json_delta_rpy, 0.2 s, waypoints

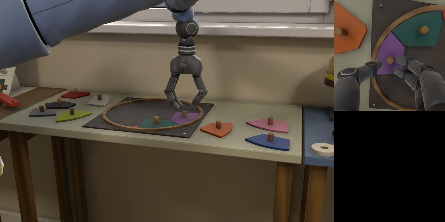R 805 -216 53, -3 1 -100, -44 90 2, 28, tips 0 -27 176, 15 25 178, -15 23 177. Base. Camera -231 -1037 455, 72 63 -31, 65 -76 -2

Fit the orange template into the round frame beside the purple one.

{"arm": {"position": {"x": -1.3, "y": -21.9, "z": 18.7}, "rotation": {"roll": 0.1, "pitch": -0.5, "yaw": -4.3}, "grip": 0.20, "thumb": {"thumb_x": 0.0, "thumb_y": -1.1, "thumb_z": -0.1}, "index": {"index_x": 0.0, "index_y": 1.5, "index_z": -0.1}, "middle": {"middle_x": 0.0, "middle_y": 3.4, "middle_z": 1.0}}, "base": {"forward": -0.1, "left": 0.2, "turn_left": 0.0}}
